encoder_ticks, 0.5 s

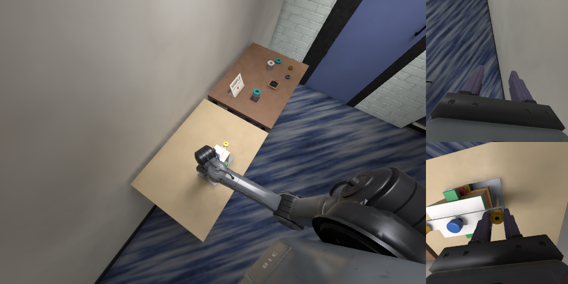R joints -3 3 -19 96 24 -93 -19, 396 -167 186, -1 -1 -100, -25 97 -1, 29. L joints 92 9 113 100 27 -15 76, 305 766 418, 3 65 -76, 100 -4 0, 54. Torso joints 710. Base. Head -41 65. Camera 206 -39 1020, 32 -27 -91, -65 -76 0
2014,2081,1827,3138,2323,991,1832,29,3095,2153,3337,3181,2357,1882,2907,54,710,0,0,2048,1583,2791

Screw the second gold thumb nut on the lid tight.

2063,2080,1754,3090,2701,977,2285,1,3095,2153,3337,3182,2358,1882,2907,54,709,0,0,2048,1584,2791
